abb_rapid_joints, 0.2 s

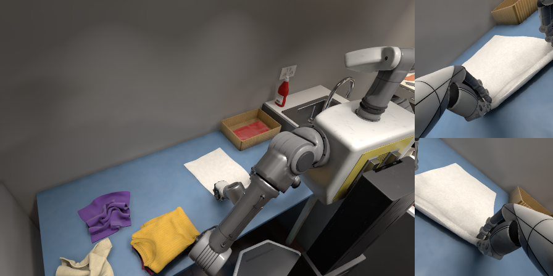R joints 45 17 -113 107 -5 -88 117, 371 53 34, 6 1 -100, 99 16 6, 0, tips 18 47 133, 25 62 135, 6 60 134, -11 56 131. L joints -15 49 -52 119 -27 -55 78, 340 266 36, 5 0 -100, -100 -3 -5, 0, tips 18 -47 133, 26 -59 135, 7 -62 135, -12 -56 131. Torso joints 907. Base. Camera -290 688 1081, 68 -33 -66, -40 -92 5
T_ROB_R: MoveAbsJ [45.1,17.4,-112.8,106.5,-5.2,-87.8,117.2], vmax, fine, tool0;
T_ROB_R: g_MoveTo 0.0;
T_ROB_R: Set_thumb [18.0,46.7,132.6];
T_ROB_R: Set_index [24.8,61.8,135.5];
T_ROB_R: Set_middle [6.1,59.9,134.5];
T_ROB_R: Set_ring [-10.9,56.0,131.3];
T_ROB_L: MoveAbsJ [-15.2,48.6,-52.3,119.5,-26.5,-54.8,77.6], vmax, fine, tool0;
T_ROB_L: g_MoveTo 0.0;
T_ROB_L: Set_thumb [18.1,-47.2,132.6];
T_ROB_L: Set_index [25.9,-59.4,135.1];
T_ROB_L: Set_middle [7.2,-61.8,135.3];
T_ROB_L: Set_ring [-11.8,-56.0,131.3];
Set_torso [906.7];
Set_base [0.0,0.0,0.0];

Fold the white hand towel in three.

T_ROB_R: MoveAbsJ [44.1,17.1,-113.5,106.0,-6.0,-88.0,117.6], vmax, fine, tool0;
T_ROB_R: Set_thumb [20.1,67.0,123.2];
T_ROB_R: Set_index [22.5,46.6,129.0];
T_ROB_R: Set_middle [5.9,53.2,131.4];
T_ROB_R: Set_ring [-11.0,55.9,131.3];
T_ROB_L: MoveAbsJ [-16.3,48.1,-52.3,118.7,-27.7,-54.1,78.1], vmax, fine, tool0;
T_ROB_L: Set_thumb [20.2,-68.4,122.4];
T_ROB_L: Set_index [22.7,-45.7,129.3];
T_ROB_L: Set_middle [6.5,-53.2,131.3];
T_ROB_L: Set_ring [-11.8,-55.9,131.3];
